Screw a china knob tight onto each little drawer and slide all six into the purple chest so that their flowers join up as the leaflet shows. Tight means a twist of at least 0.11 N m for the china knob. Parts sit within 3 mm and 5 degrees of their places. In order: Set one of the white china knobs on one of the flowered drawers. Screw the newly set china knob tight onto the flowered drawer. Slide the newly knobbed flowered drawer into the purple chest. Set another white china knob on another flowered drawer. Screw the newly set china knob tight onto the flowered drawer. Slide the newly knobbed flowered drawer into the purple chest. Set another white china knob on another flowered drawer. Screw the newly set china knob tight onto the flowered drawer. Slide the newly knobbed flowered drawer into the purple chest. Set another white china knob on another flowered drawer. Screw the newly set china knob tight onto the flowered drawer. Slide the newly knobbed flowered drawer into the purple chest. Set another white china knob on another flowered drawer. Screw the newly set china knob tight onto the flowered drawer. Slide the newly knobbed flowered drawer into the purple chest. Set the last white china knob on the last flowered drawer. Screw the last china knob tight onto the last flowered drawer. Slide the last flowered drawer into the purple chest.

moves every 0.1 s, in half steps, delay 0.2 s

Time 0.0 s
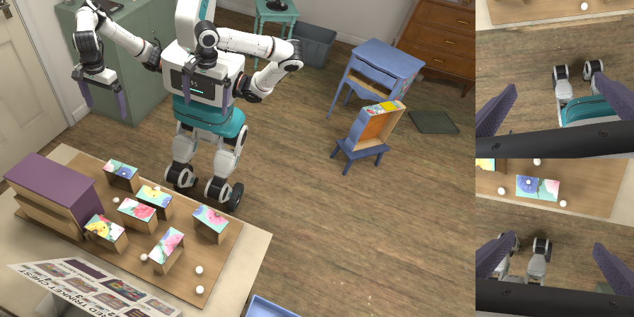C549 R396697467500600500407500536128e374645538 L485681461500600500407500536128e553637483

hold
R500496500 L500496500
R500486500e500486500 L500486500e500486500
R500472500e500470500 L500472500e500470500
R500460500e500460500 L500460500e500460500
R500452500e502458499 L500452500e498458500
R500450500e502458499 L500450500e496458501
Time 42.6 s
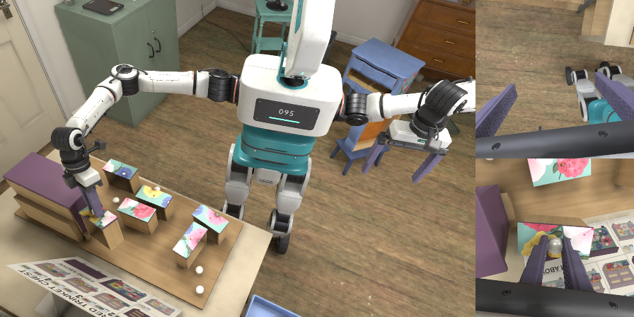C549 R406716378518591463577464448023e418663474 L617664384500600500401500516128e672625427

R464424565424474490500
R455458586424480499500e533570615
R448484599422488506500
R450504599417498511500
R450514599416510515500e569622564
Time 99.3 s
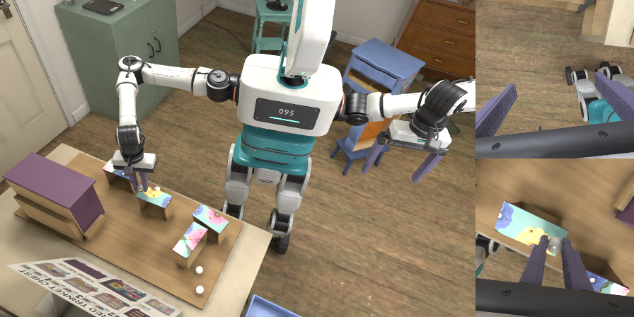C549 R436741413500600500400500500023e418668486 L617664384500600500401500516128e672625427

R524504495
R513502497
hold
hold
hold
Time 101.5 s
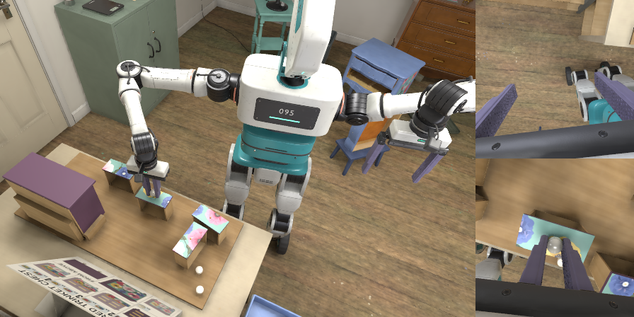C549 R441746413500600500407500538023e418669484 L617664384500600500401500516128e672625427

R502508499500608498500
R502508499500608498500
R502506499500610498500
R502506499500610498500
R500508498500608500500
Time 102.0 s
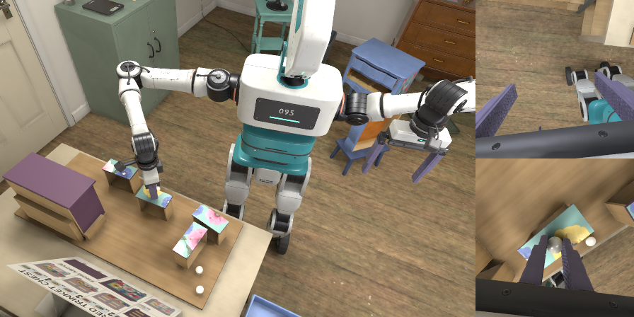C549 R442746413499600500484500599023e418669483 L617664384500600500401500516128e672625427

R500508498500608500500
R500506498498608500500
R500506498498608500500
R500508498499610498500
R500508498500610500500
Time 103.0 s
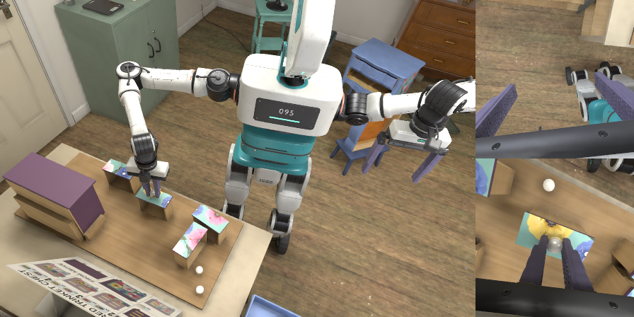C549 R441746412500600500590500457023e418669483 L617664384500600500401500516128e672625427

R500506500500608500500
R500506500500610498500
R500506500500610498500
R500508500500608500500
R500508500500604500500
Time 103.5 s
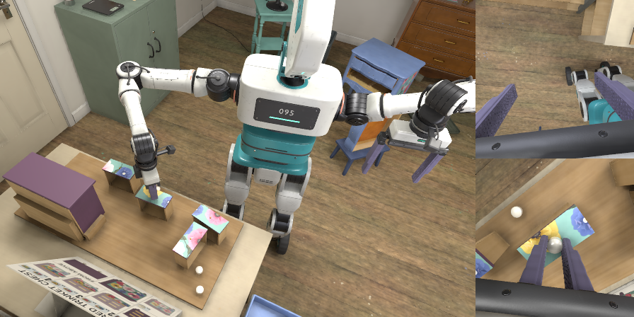C549 R441746412500600500508500400023e418669483 L617664384500600500401500516128e672625427

R500508500500586500500
R500508500500562500510
R500508500500534500509
hold
hold
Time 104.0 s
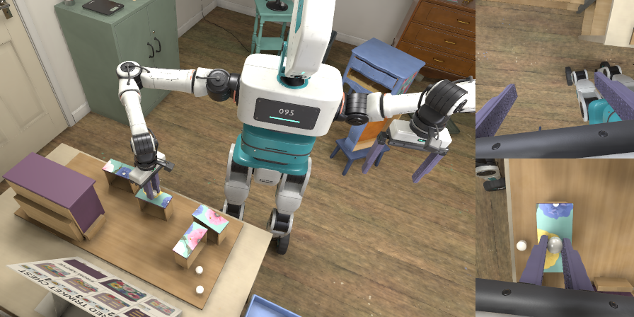C549 R441746413500600500443500418023e418669483 L617664384500600500401500516128e672625427

hold
hold
R500498500500496500500
R500498500500474500500
R500498500500448500500
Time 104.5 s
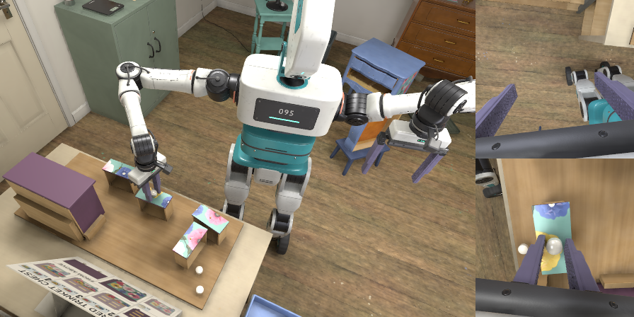C549 R441747413500600500443500418032e418669483 L617664384500600500401500516128e672625427

R502498500500424500500
R500498500500406500500
R500498500500400500500
R500498498498398500500
R500498498498398500500
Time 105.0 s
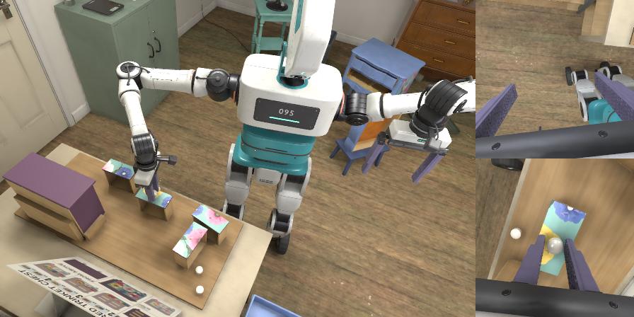C549 R441746413500600500515500401032e418669483 L617664384500600500401500516128e672625427

R500498500500398500500
R500500500500398500500
R500500500500398500500
R500500500500398500500
R500500500500398500500
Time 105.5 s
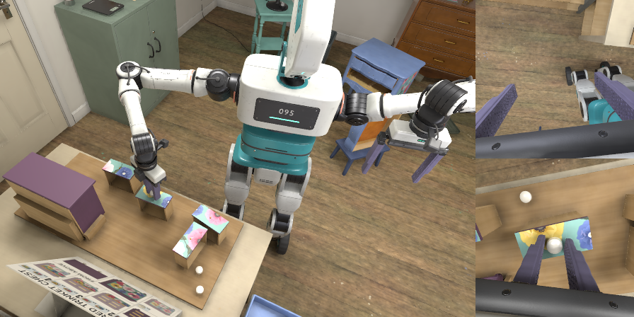C549 R441746412500600500586500449032e418669483 L617664384500600500401500516128e672625427

R500500500500398500500
R500500500500398500500
R500500500500398500500
R500500500500398500500
R500502500500398500500
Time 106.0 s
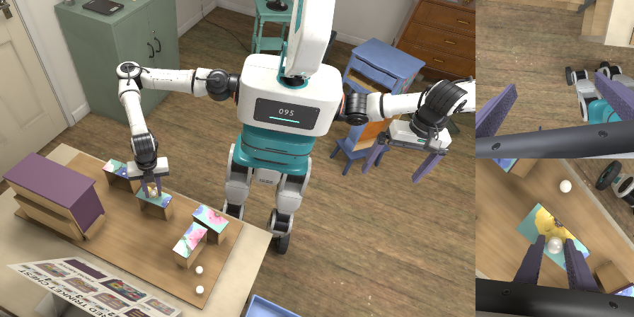C549 R441746412500600500585500552032e418670483 L617664384500600500401500516128e672625427

R500502500500398500500
R500500500500398500500
R500498500500398500500
R500500500500398500500
R500500500500398500500
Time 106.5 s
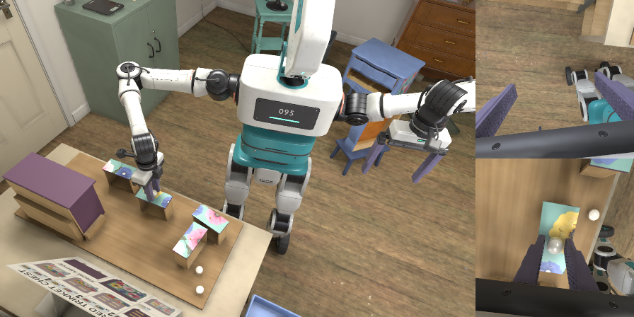C549 R441746412500600500514500599032e418670483 L617664384500600500401500516128e672625427

R500500500500398500500
R500500500500398500500
R500500500500398500500
R500500500500404500500
R500500500500424500500
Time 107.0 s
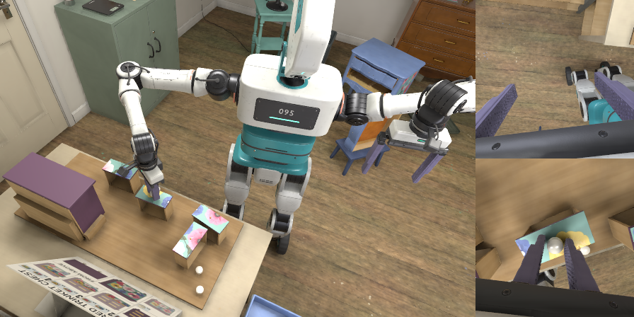C549 R442746412500600500419500559032e418669484 L617664384500600500401500516128e672625427

R500500500500446500500
R500500500500472500500
hold
hold
R500500500500500502468
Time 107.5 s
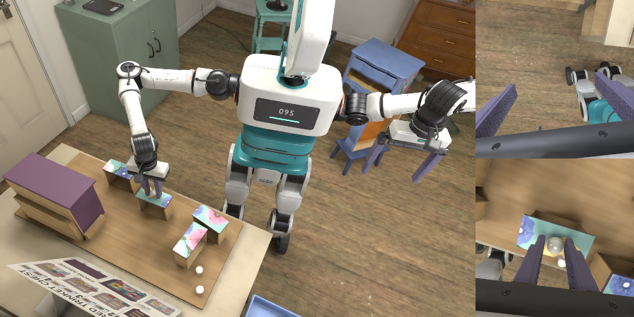C549 R442746412500600500402501519032e418669484 L617664384500600500401500516128e672625427

hold
hold
hold
hold
hold
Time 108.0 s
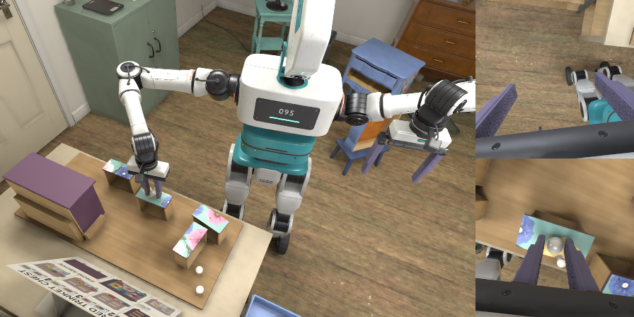C549 R442746412500600499402500519029e418670484 L617664384500600500401500516128e672625427

hold
hold
R500504500500516498500
R500506500500536498500
R500506500500564500500
R500506500500590498500
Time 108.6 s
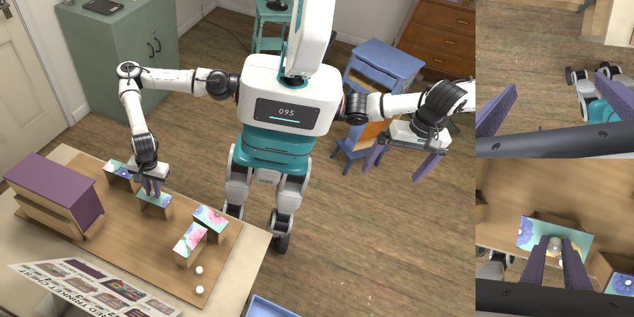C549 R442746412500600500407500538023e418670483 L617664384500600500401500516128e672625427

R500506500500602498500
R500506500500604500500
R500506500500606500500
R500506500500606498500
R500506500499604498500
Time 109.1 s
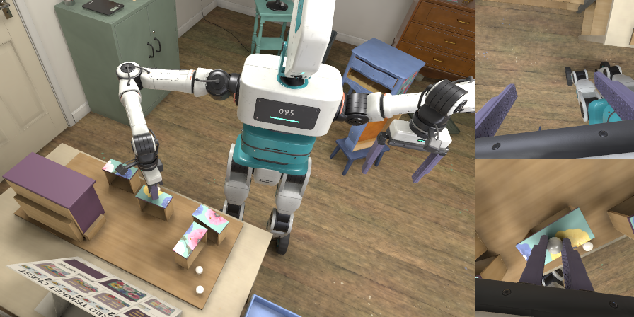C549 R442746412500600500479500598023e418670483 L617664384500600500401500516128e672625427

R500506500500604500500
R500506500500604500500
R500506500500606500500
R500506500500606500500
R500506500500604500500
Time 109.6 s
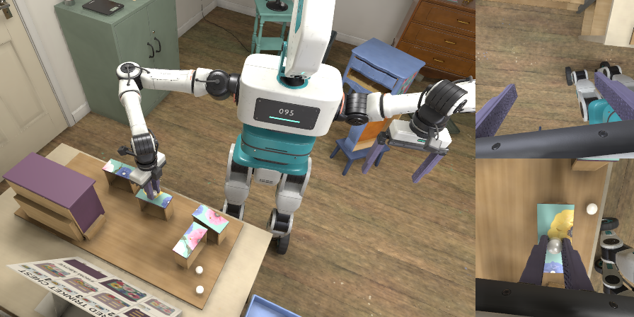C549 R442746412500600500563500577023e418670483 L617664384500600500401500516128e672625427

R500506500500604500500
R500508500500604500500
R498506500500606500500
R498506500500606500500
R498506500500604500500
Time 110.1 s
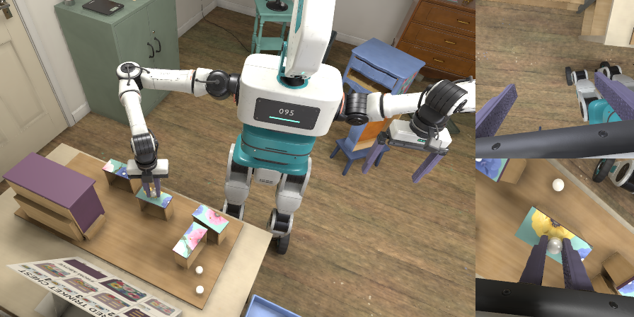C549 R442746412500600500599500489023e418670483 L617664384500600500401500516128e672625427

R498508500500604500500
R498508500500606500500
R498506500500606500500
R498506500500604500500
R498508500500604500500
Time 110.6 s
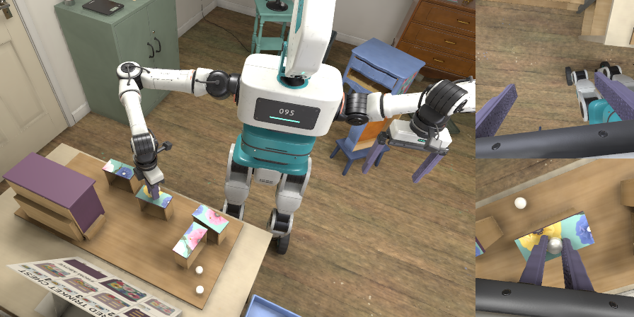C549 R442746412500600500544500410023e418670483 L617664384500600500401500516128e672625427

R498508500500606500500
R498506500500602500500
R498506500500582500500
R498506500500560500510
R498506500500532500509
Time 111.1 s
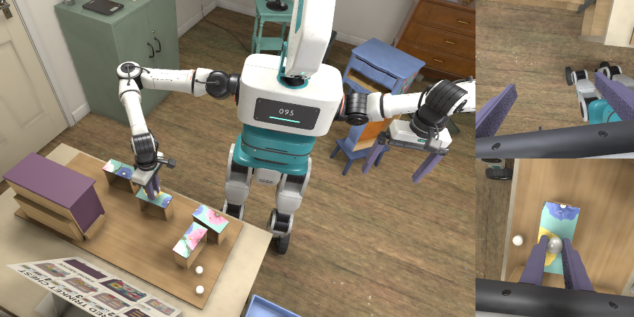C549 R442746412500600500451500413023e418670483 L617664384500600500401500516128e672625427

R498506500500510500500
hold
R500504500
hold
R501500502500496500500
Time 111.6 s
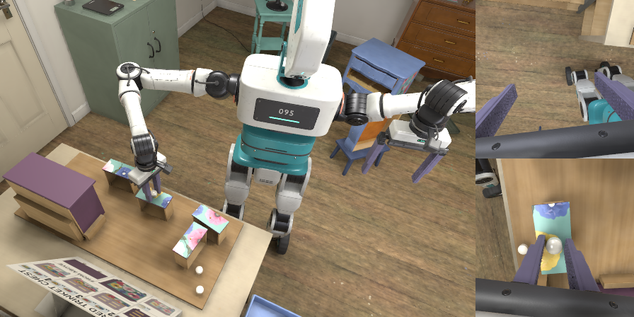C549 R441747412500600500443500418032e418670483 L617664384500600500401500516128e672625427

R500500500500474500500
R500500500500448500500
R500498500500424500500
R500498500500406500500
R500498500500400500500
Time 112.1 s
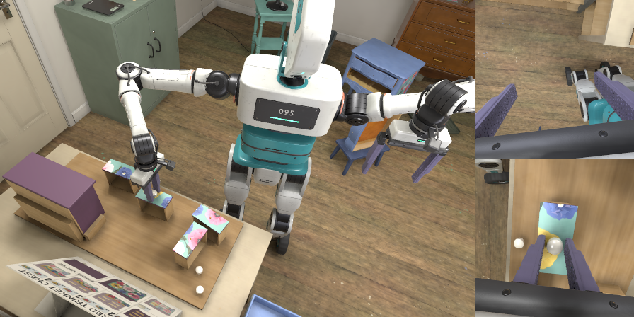C549 R442747412500600500486500401032e418670483 L617664384500600500401500516128e672625427

R500498500500398500500
R500498500500398500500
R500498500500398500500
R500500500500398500500
R500500500500398500500
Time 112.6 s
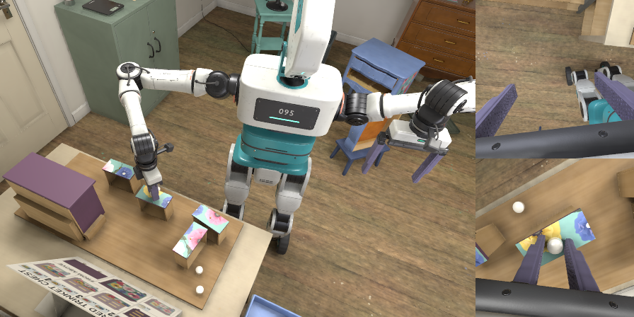C549 R442746413500600500574500433032e418670483 L617664384500600500401500516128e672625427

R500500500500398500500
R500500500500398500500
R500500500500398500500
R500500500500398500500
R500500500500398500500
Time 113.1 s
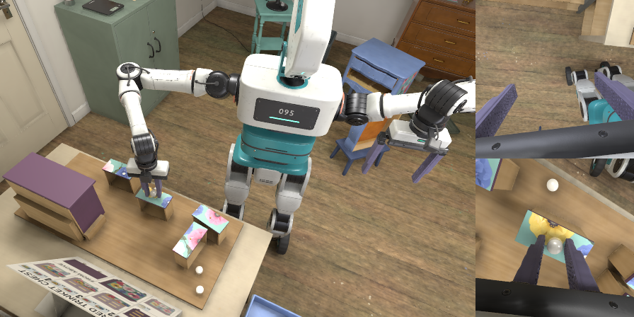C549 R441746412500600500599500515032e418670483 L617664384500600500401500516128e672625427

R500500500500398500500
R500500500500398500500
R500500500500398500500
R500500500500398500500
R500500500500398500500
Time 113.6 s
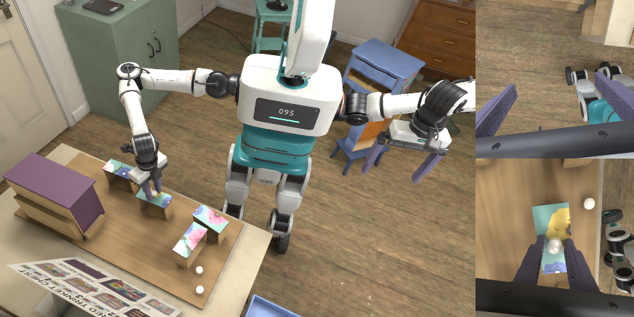C549 R442746412500600500542500591032e418670483 L617664384500600500401500516128e672625427

R500500500500398500500
R500500500500398500500
R500500500500398500500
R500500500500398500500
R500500500502398500500
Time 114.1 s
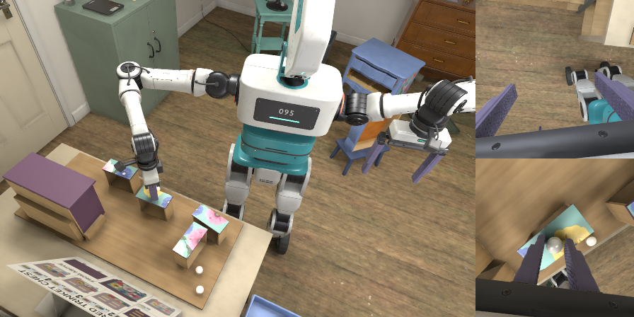C549 R442746412500600499448500585032e418670484 L617664384500600500401500516128e672625427

R498500500502402500500
R500502500500422500500
R500500500500448500500
R500500500500474500500
R500500500500492500500
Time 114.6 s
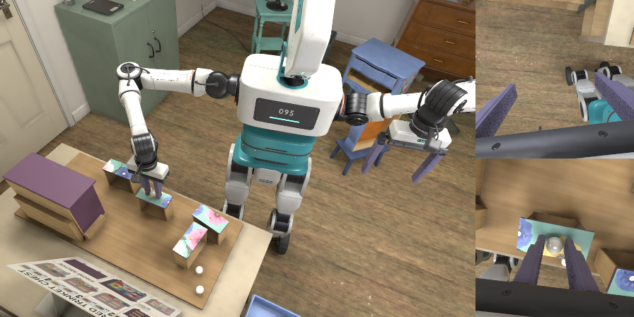C549 R441746412500600500402500521032e418670483 L617664384500600500401500516128e672625427

hold
R500500500500500500468
hold
hold
hold
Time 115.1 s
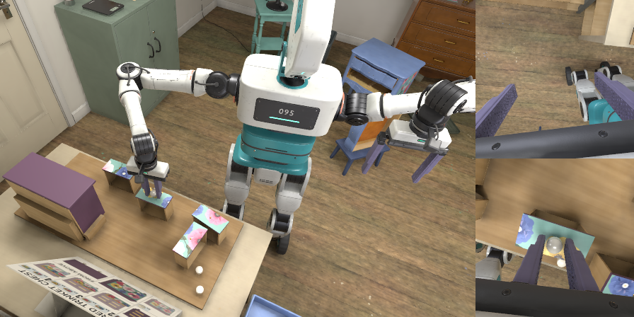C549 R441746412500600500402500519024e418670483 L617664384500600500401500516128e672625427

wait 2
R500502500500516500500
R500506500500536500500
R500506500500564500500
R500506500500590500500
R500506500500602500500
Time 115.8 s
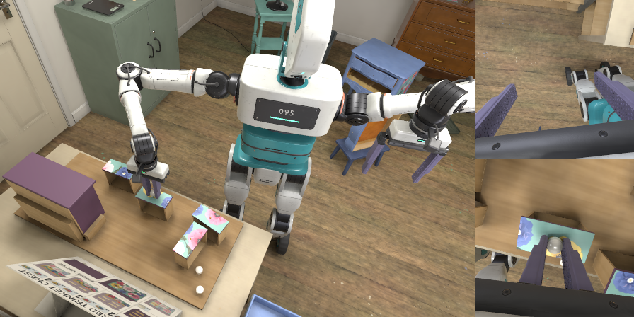C549 R441746412500600500411500545023e418670483 L617664384500600500401500516128e672625427

R500506500500606500500
R500506500500606500500
R500506500500604500500
R500506500500604500500
R500506500500604500500
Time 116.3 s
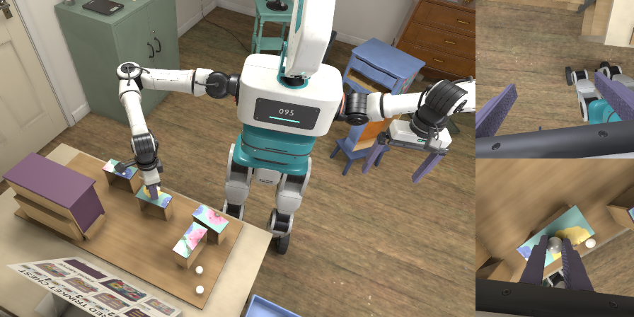C549 R442746412500600500489500599023e418670483 L617664384500600500401500516128e672625427

R500506500500604500500
R500506502500606500500
R500506502500606500500
R500506502500604500500
R500506500500604500500
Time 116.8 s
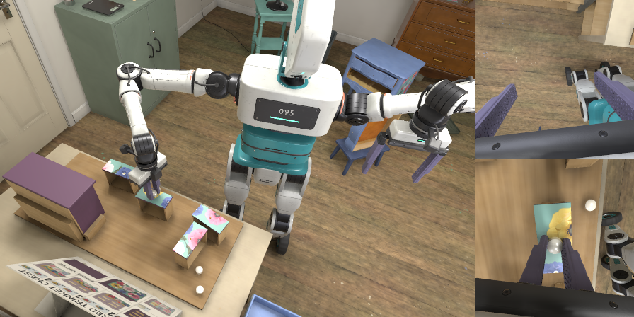C549 R442746412500600500571500571023e418670483 L617664384500600500401500516128e672625427

R500506500500604498500
R500506502500606498500
R500506502500606500500
R500506502500604500500
R500506500500604498500
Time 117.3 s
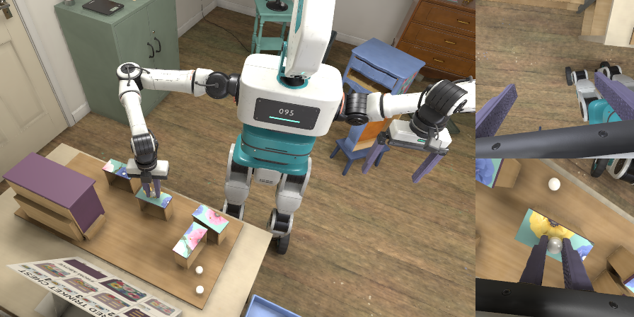C549 R441746412500600500595500469023e418670483 L617664384500600500401500516128e672625427

R500506500500606498500
R502506500500606500500
R502506500500604500500
R502506500500604498500
R502506500500604498500
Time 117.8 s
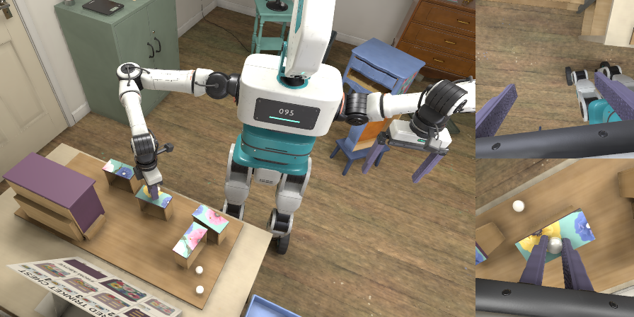C549 R441746412500600500526500403023e418671483 L617664384500600500401500516128e672625427

R502506500500600500500
R502506500500582500500
R500506500500560500510
R500506500500534500509
hold
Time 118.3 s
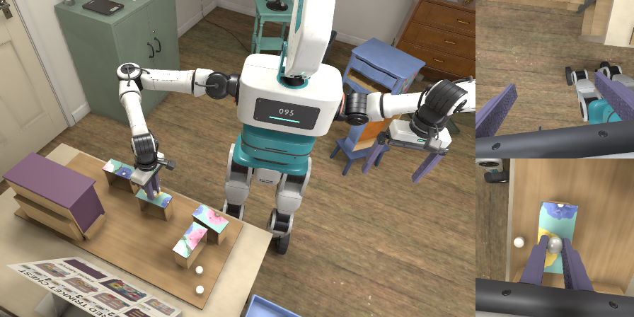C549 R441746412500600500451500413023e418671483 L617664384500600500401500516128e672625427

hold
hold
hold
R500500500500496500500
R500500500500474500500
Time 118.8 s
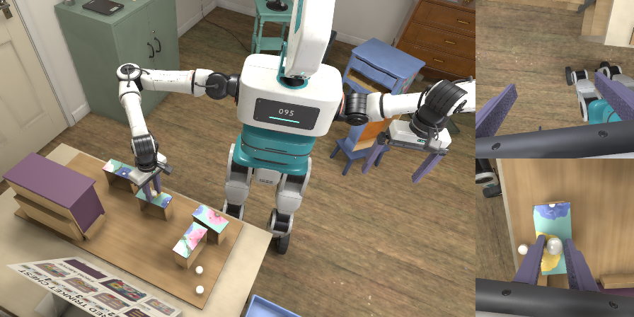C549 R441747412500600500443500418032e418671483 L617664384500600500401500516128e672625427

R500498500500448500500
R500498500500422500500
R500498500500406500500
R500498500500400500500
R500498500500398500500
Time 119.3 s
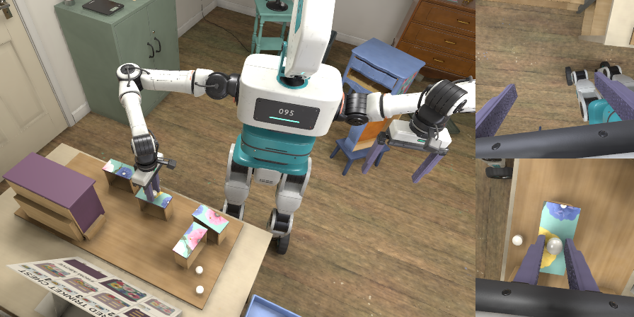C549 R441747412500600500486500401032e418671483 L617664384500600500401500516128e672625427

R500498500500398500500
R500498500500398500500
R500500500500398500500
R500500500500398500500
R500500500500398500500
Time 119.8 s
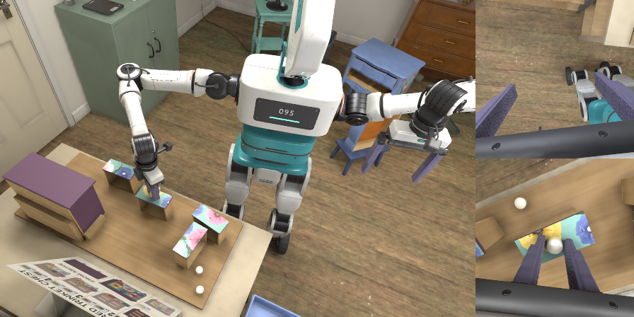C549 R441746412500600500581500441032e418671483 L617664384500600500401500516128e672625427

R500500500500398500500
R500500500500398500500
R500500500500398500500
R500500500500398500500
R500500500500398500500
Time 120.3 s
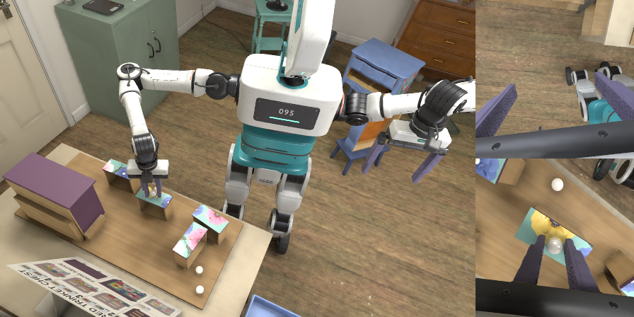C549 R441746412500600500594501534032e418671483 L617664384500600500401500516128e672625427

R500500500500398500500
R500500500502398500500
R500500500502398500500
R500500500500398500500
R500500500500398500500
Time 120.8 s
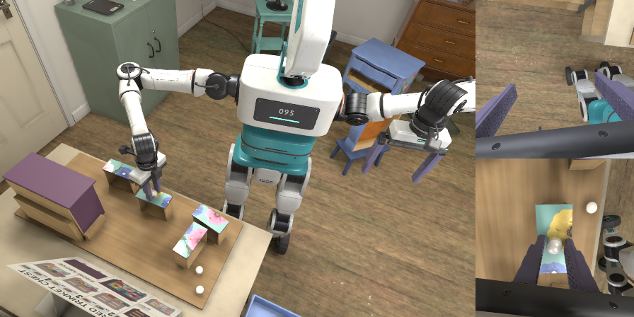C549 R441746412500600500533500594032e418671483 L617664384500600500401500516128e672625427

R500500500500398500500
R500500500500400500500
R500500500500400500500
R500500500500398500500
R500500500500402500500
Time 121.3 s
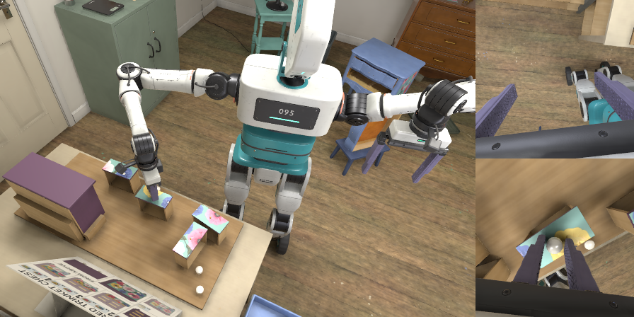C549 R441746412500600500440500580032e418670484 L617664384500600500401500516128e672625427

R500500500502422500500
R500500500502446500500
R500500500500472500500
hold
hold
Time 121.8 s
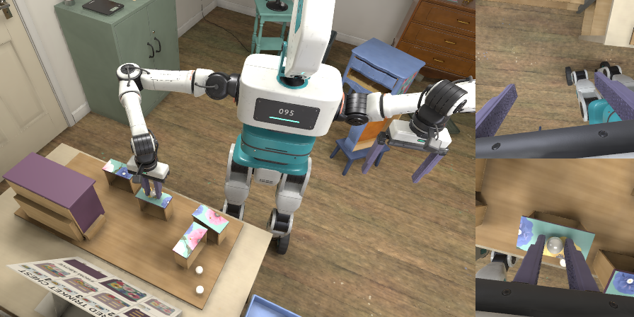C549 R441746412500600500402500520032e418671483 L617664384500600500401500516128e672625427

R500500500500500500468
hold
hold
hold
hold
hold
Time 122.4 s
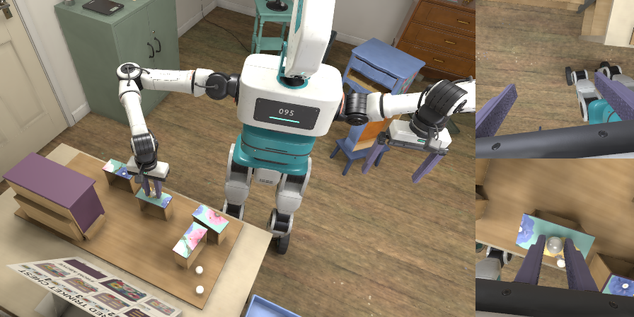C549 R441746412500600500402500519023e418671483 L617664384500600500401500516128e672625427

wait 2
R500506500500516500500
R500512500500536500500
R500514500500566500500
R500514500500594500500
R500514500500606500500
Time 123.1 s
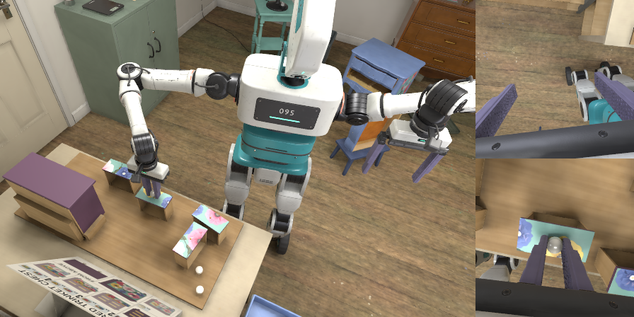C549 R441746412500600500411500546023e418671483 L617664384500600500401500516128e672625427

R500514500500608500500
R500514500500608498500
R500514502500608498500
R500514502500608500500
R500514502500608500500
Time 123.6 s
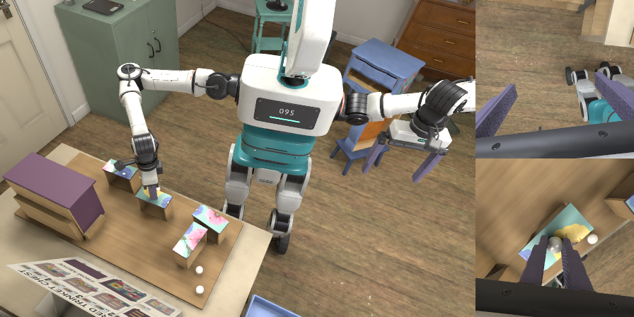C549 R442746412500600500492500600023e418671483 L617664384500600500401500516128e672625427

R500514500500608498500
R500514500500608498500
R500514502500608500500
R500514502500608500500
R500514502500608500500
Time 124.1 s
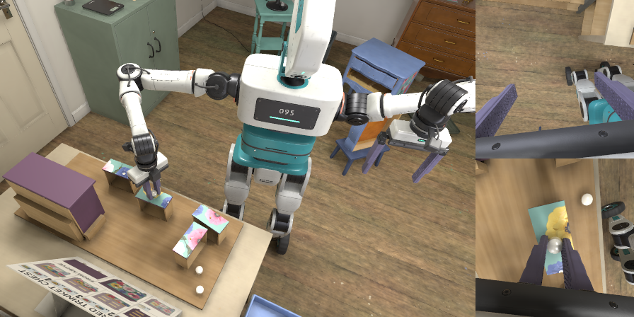C549 R441746412500600500581500558023e418671483 L617664384500600500401500516128e672625427

R500514502500608500500
R500514502500608498500
R500514502500604498500
R500514502500586500500
R501512502502564500500
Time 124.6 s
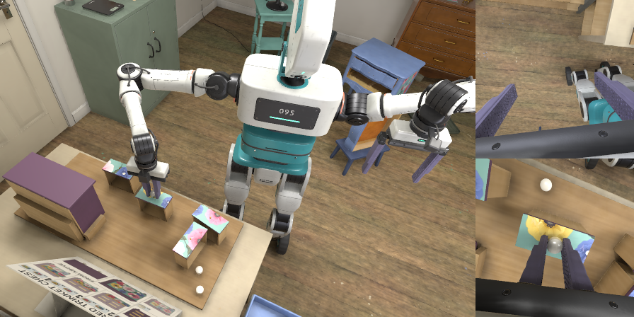C549 R441746412500600499590500456024e418671484 L617664384500600500401500516128e672625427

R501512502502536499500
hold
hold
R500494502
R500474502
